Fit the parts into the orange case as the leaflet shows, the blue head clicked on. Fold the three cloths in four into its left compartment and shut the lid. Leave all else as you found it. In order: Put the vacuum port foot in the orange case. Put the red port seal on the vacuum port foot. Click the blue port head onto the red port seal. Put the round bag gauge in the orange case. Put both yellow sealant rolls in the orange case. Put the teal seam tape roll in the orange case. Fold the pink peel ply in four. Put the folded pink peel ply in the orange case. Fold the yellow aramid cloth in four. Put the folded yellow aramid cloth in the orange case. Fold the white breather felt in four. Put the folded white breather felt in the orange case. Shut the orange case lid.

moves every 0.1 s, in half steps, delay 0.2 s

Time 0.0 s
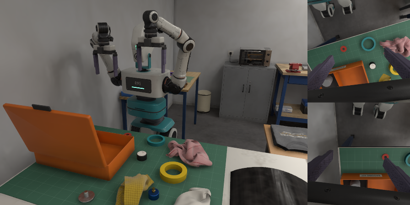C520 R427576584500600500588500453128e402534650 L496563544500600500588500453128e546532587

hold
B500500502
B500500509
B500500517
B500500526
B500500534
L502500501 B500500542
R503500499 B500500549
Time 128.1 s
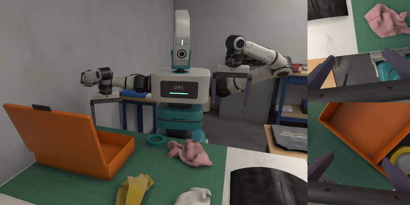C520 R442627516499600499403499477122e401580577 L584590489500600500405500532126e649552512

R595500512
R593502512503500499497e520456437
R592506511503500499497e528454433
R590510510e533460431
R588516510e537464430
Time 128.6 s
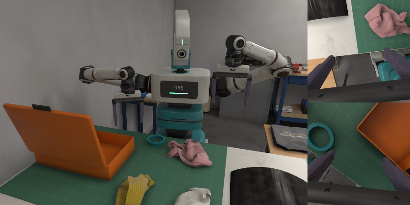C520 R468627520498600500403498477122e405571562 L584590489500600500405500532126e649552512

R588522510e545466427
R588526508e553470423
R587528507e561474424
R568524507
R547516504
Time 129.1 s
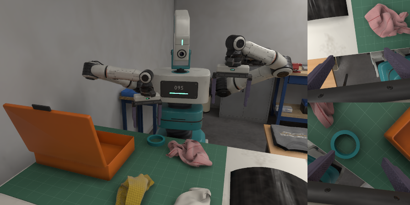C520 R492633523498600500403498477119e418560541 L584590489500600500405500532126e649552512

R525506500
hold
R501500498499500497500
R500500500
hold
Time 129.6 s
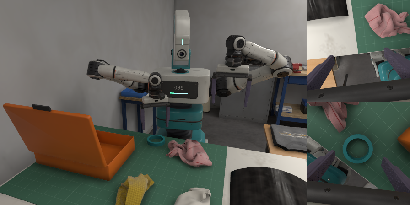C520 R500635524499600500403499477119e427557531 L584590489500600500405500532126e649552512

R500502500500500500497
R501510498500500500497
R503522499
R505534498
R505542498
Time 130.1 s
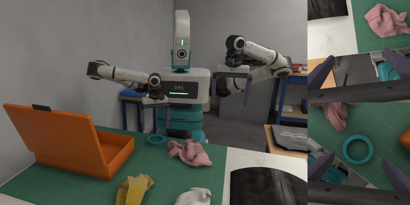C520 R500637523500600500403500477119e426558531 L584590489500600500405500532126e649552512

R503544499
R502544501501500498500
R502544501
R500542500500500500497
R500534500500500500497e506510489
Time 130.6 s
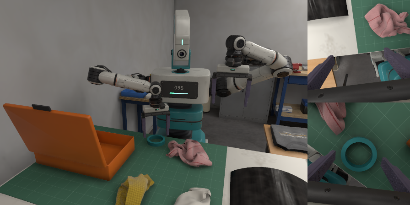C520 R501649523500600501403500477116e428563526 L584590489500600500405500532126e649552512

R500524500
hold
R500502500498500499497
hold
hold
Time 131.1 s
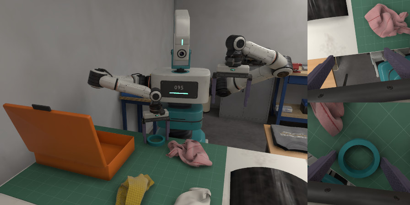C520 R501656523500600501403500477113e429567524 L584590489500600500405500532126e649552512

hold
hold
R500500500500500500460
R500500500500500500460
R500500500500500500490
R500500500500500500490
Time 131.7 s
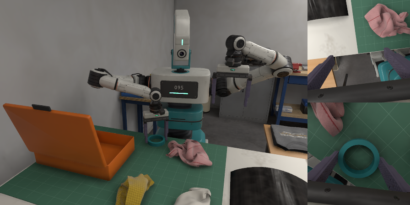C520 R501655523501600500403500477099e429567524 L584590489500600500405500532126e649552512

R500500500500500500490
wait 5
R500478500
R498456499
R494440498
R490432499
R474432495
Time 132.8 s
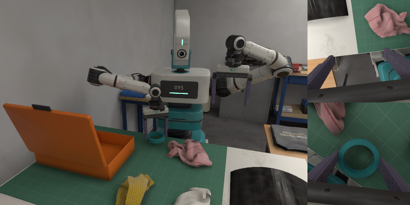C520 R501649523501600500403501477098e428564526 L584590489500600500405500532126e649552512

R458438494
R438446491
R421452489
R415464489
R415476489501500503500e457524574
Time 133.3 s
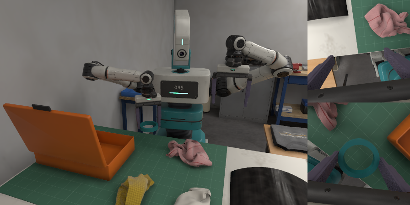C520 R490632521501600500403501477098e418561539 L584590489500600500405500532126e649552512

R417488490
R419496490
R419500490
R415502489
R413502488
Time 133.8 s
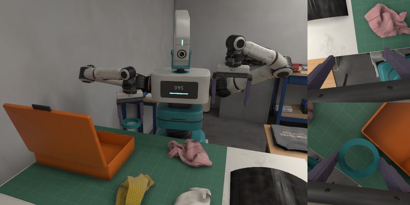C520 R467627519501600500403501477098e406569560 L584590489500600500405500532126e649552512

R413500488
R410500490
R410500490
R411500488
R411500488
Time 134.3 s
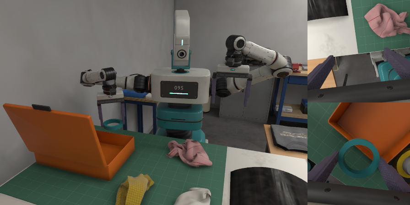C520 R443627516501600500403501477098e402579575 L584590489500600500405500532126e649552512

R412500490
R415500489
R419500489
R423502490
R427500491
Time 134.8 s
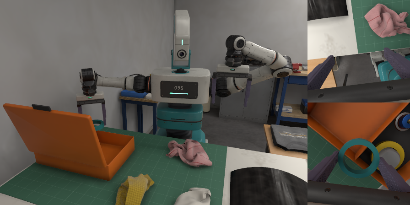C520 R419627514501600501403501477098e401584582 L584590489500600500405500532126e649552512

R429504490
R435524492
R443542493
R458544494
R473536497
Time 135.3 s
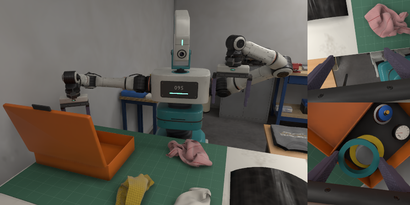C520 R400631512501600501403501477098e401585583 L584590489500600500405500532126e649552512

R488520498
R496506499
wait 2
R500502500
R501506503
R501510503
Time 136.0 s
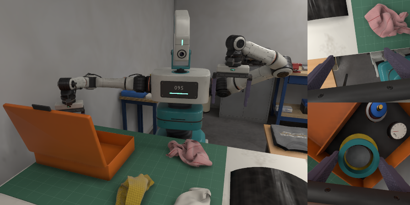C520 R395637511500600500403500477098e401586584 L584590489500600500405500532126e649552512

R499510502498500499500
R499510502
R500510500
R500510500
R500510500
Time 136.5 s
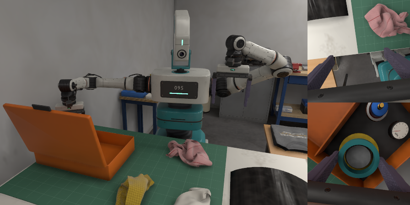C520 R394640511501600500403500477098e401587585 L584590489500600500405500532126e649552512

R500512500
R500512500
R500510500
R500510500
R500510500
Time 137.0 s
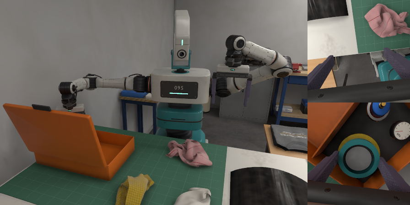C520 R395643511500600500403500477098e401588585 L584590489500600500405500532126e649552512

R500510500
R500510500
R502510501
R502512501
R500500500
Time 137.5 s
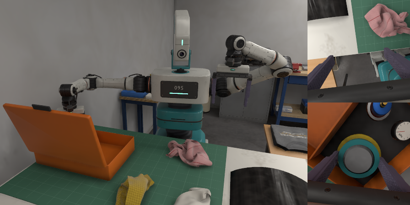C520 R394645511500600500403500477098e401588586 L584590489500600500405500532126e649552512

hold
hold
hold
hold
hold
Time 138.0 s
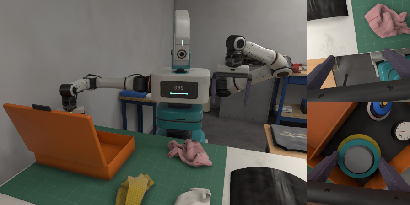C520 R395645511500600499403500477098e401588586 L584590489500600500405500532126e649552512

R500500500500500500510
hold
hold
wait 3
R500484500
R500464500
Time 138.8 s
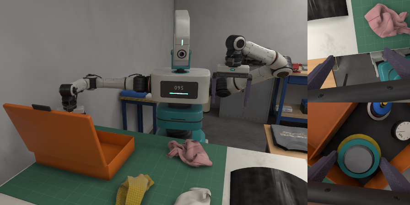C520 R394645511500600499403500477108e401588586 L584590489500600500405500532126e649552512

R502444501
R503434499
R506430496
R511430493
R517430489502500501500
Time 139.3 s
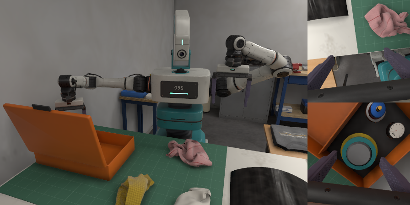C520 R395632511500600499403500477108e401587584 L584590489500600500405500532126e649552512

R522434486
R519450488
R514466490e503476484
R508482496e503482499
hold
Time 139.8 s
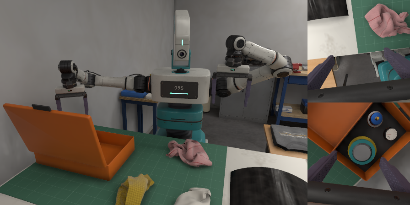C520 R400616508500600500403500477108e401582576 L584590489500600500405500532126e649552512

hold
hold
R521498501500500500497 L498502495
R545496503498502499493 L495504490500500500494
R566496504498504499500 L493508485
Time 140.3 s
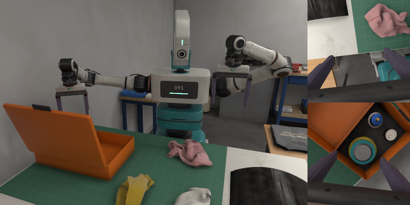C520 R401614508500600500403500477108e401579576 L584590489500600500405500532126e649552512

R582494508498504499490 L490510481500502500488
R588494508498504499500 L488512481
R591496507497506497496 L488514481500500500495
R591496507497506497500 L487516483
R590496504497504497496e505482480 L487518483499500502495
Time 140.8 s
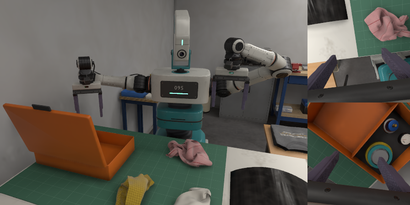C520 R421613510499600497402499481094e402579576 L581592485501600501405500533109e646552510

R590498504499504497500e505476479 L487518483
R590498504498506499496 L487518483498502499495
R590498504496504499500 L487520483
R588498503497504497496 L486520485500500500495
R589498501497504497500 L486522485
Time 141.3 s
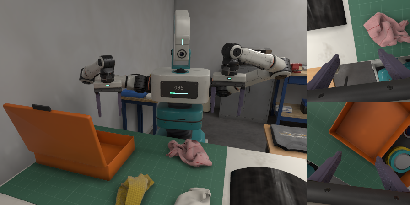C520 R446612511499600494401499486086e403574570 L578597480500600500406500533099e644553507

R590500502497504497496e522462455 L486522485499500502494
R590500502499506497500e527456452 L488522485499502502500
R589500501499506497495 L488524487500504500493
R589504501499508497500 L486526486500508500500
R587508501499508497495 L483526488498512499492
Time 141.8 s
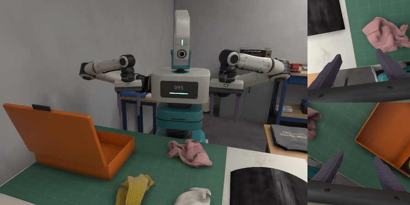C520 R470612512500600492400499491073e408564558 L574604476500600501406500534081e642555503

R587512499501508498500 L482528490497512501500
R589516500501510498495 L482530490499512502493
R589520500499510497500e562464445 L482534491500512500500
R587522499499510497495e567466447 L482536491500512500493
R585524498500510500500e574470446 L479538495500512500500
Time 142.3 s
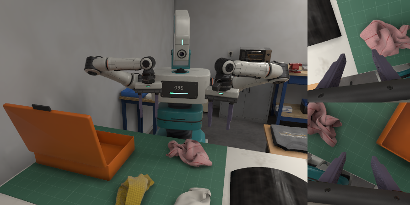C520 R495615512500600492400499499064e421554540 L569612473500600500410500544066e639557500

R584526498500508500500 L481536493500512500497
R566522498499506497500 L485530495499510502500
R543514498499504497500 L488520498499506502500e495502496
R522506499
R506502500501502498497 L498500499500502500500
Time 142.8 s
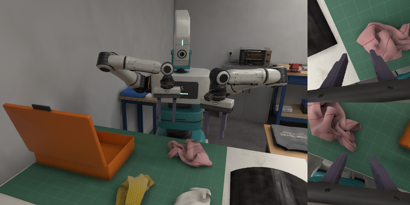C520 R516621512499600492400499507059e441546527 L565621471500600500415500553056e635560496

hold
hold
hold
hold
hold
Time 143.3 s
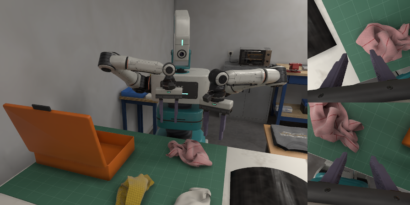C520 R517622512499600492400500508056e443546525 L564621471500600500416500554056e635560496

hold
R498494495495494496503 L500506500
R493486489490490492507 L501512498
R491480484488486487500 L501518498
R490478481486482485504 L498520499
R488476481485480482500 L499522497
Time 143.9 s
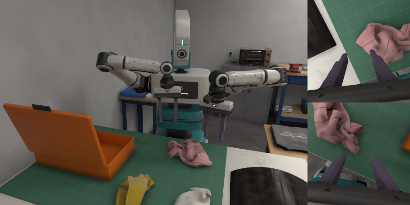C520 R516620510504599487400504503063e440547527 L564623471500600500416500554056e635560495

R487474483485480482504 L501522498500500500497
R489474483483482483500 L501522498500500500497
R491474482483482483505 L499522497500500500497
R490474481484480484500 L499520497500500500497
R489474483485480482504 L501520498
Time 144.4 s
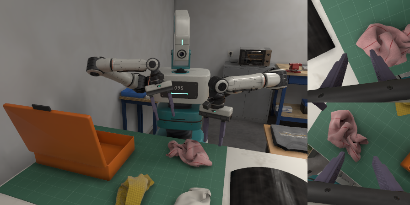C520 R513613505524594475403520483076e425554536 L564629470500600500416500554056e635563494

R490476486485482482500 L500520500
R490474486484482484504 L500518500
R490472486484480484500 L501518498
R492474487485480482504 L499518497
R491474488483482481500 L498518499
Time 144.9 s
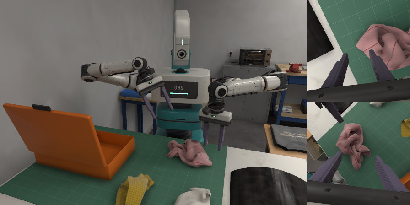C520 R510605501544584468413530461084e413564546 L564635470500600500416500554053e635565494

R491474488483482483505 L500516500498500499500
R491474488482482485500 L500516500
R491472488480484484505 L501516498
R489472488478488484500 L501516498
R489474488476490485504 L500514500500500500497
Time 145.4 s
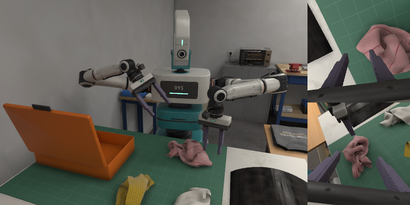C520 R508598497562570464427535441098e406575557 L564639470500600500416500554053e635567493

R491474490475492487500 L500514500500500500497
R491472490475492487505 L500514500500500500497
R491472490476490485500 L500514500500500500497e500498500
R491472490476490485505 L500514500
R489472490475490487500 L498512499
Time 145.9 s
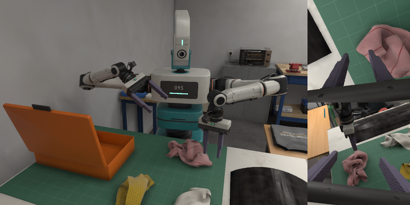C520 R505590494574551457438529427107e402582568 L564643469500600500416500554050e635569492

R490472492475490487505 L500512500
R490472492474490484500 L501512498
R490472492474490484504 L500512500
R489474494475492487500 L500512500
R489472494475492487505 L500512500
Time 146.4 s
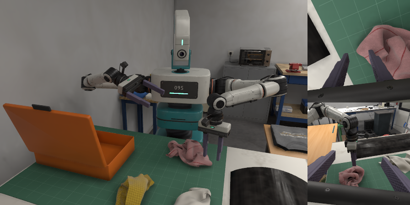C520 R502583492584529454449517416121e401587578 L564647469500600500416500554050e635570492

R491472495473490486500 L500510500
R491474497475490487500 L500510500
R491480497481492489500 L500508500
R494486498486496493500 L500506500
R498492499493498495500
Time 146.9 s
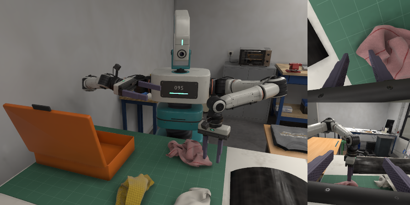C520 R500575491590508458457503410126e401589581 L564650469500600500416500554050e635571491

hold
hold
hold
L500504500
L500508500
L500510500
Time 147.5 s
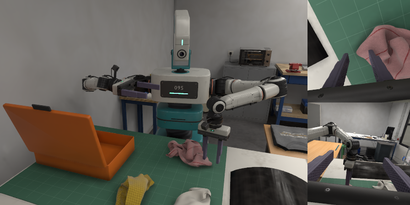C520 R499574491591503459459500409126e401590582 L564650469500600500416500554050e634571491

L500510500
L500510500
L500510500
L500510500
L500510500
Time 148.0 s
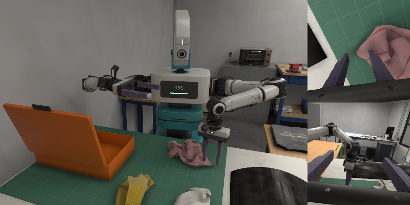C520 R499574491591504459459500409126e401589582 L564653469500600500416500554050e634572491

L500508500
L500508500
L500510500
L500512500
L500510500
